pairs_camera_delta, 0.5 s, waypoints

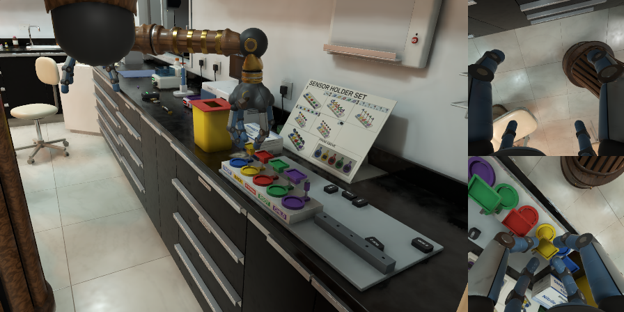R 51 -49 1036, 0 91 41, -49 -35 80, 45, tips 0 -32 179, 32 0 179, 0 32 179, -32 0 179. L -495 -254 1178, -4 92 39, 89 20 -40, 195, tips 0 110 179, 110 0 179, 0 -110 179, -110 0 179. Base. Camera 506, 4 -92 -39

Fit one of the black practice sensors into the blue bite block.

R: position x=+30 y=-12 z=-17 rotation rx=+0.2 ry=-3.0 rz=-0.9 grip=+7 thumb thumb_x=+0 thumb_y=-3 thumb_z=+0 index index_x=+3 index_y=+0 index_z=+0 middle middle_x=+0 middle_y=+4 middle_z=+0 ring ring_x=-3 ring_y=+0 ring_z=+0 | L: position x=+0 y=+0 z=+0 | base forward=+0 left=+0 turn_left=+0.0
